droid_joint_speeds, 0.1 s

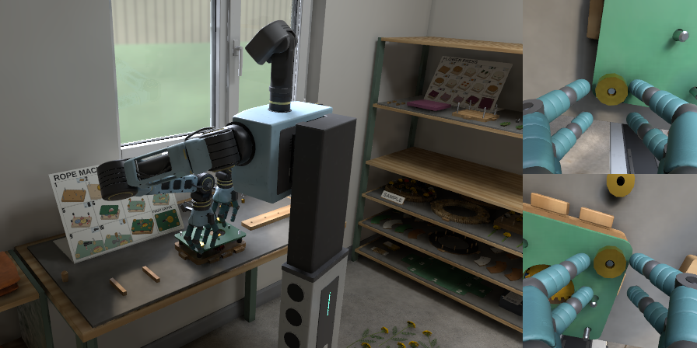R joints 65 37 -99 119 -120 79 -10, 331 -87 77, 0 0 -100, 9 -100 0, 36, tips 19 -26 131, 19 26 131, -19 26 131, -19 -25 131. L joints 68 42 -109 132 -123 77 6, 256 105 77, -3 0 -100, -1 -100 0, 35, tips 19 25 131, 19 -26 131, -19 -25 131, -19 25 131. Torso joints 763. Base. Camera -686 1075 820, 56 -76 -34, -79 -61 4

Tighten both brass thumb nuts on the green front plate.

[0.26, 0.04, -0.25, -0.02, 0.14, -0.19, -2.09, 0.68, 0.000, 0.000, 0.000, 0.000, 0.000, 0.000, 0.000, 0.000, 0.000, 0.000, 0.000, 0.000, -0.39, 0.02, 0.36, -0.01, -0.20, 0.20, 1.98, 0.68, 0.000, 0.000, 0.000, 0.000, 0.000, 0.000, 0.000, 0.000, 0.000, 0.000, 0.000, 0.000, 0.000, 0.000, 0.000, 0.00]
